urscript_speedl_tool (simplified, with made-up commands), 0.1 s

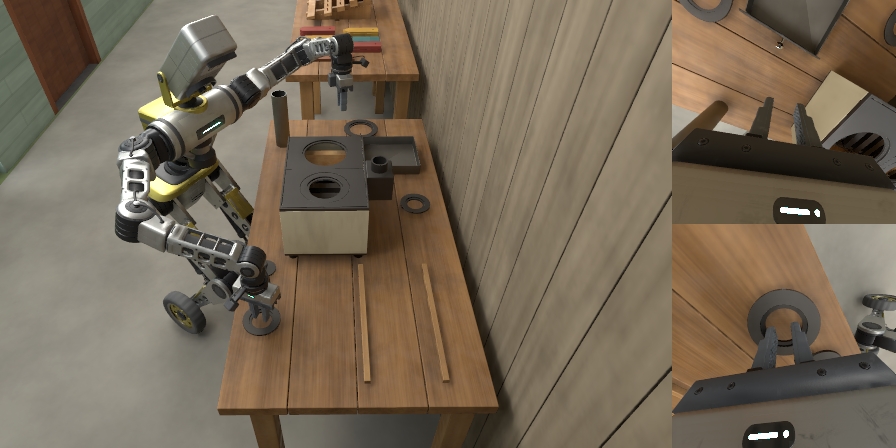R -206 1038 767, 0 100 0, -93 0 37, 21. L 16 808 1480, 0 100 -1, 25 -1 -97, 30. Base. Camera 1065, 0 68 73, 100 1 0

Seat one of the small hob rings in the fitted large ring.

right: speedl(in_tool([0.005, 0.005, 0.056, -0.01, -0.01, 0.09]), a=5)
right: rq_move(207)
left: speedl(in_tool([0.000, 0.000, 0.000, 0.00, 0.00, 0.00]), a=5)
left: rq_move(186)
set_base([0.000, 0.000, 0.00])
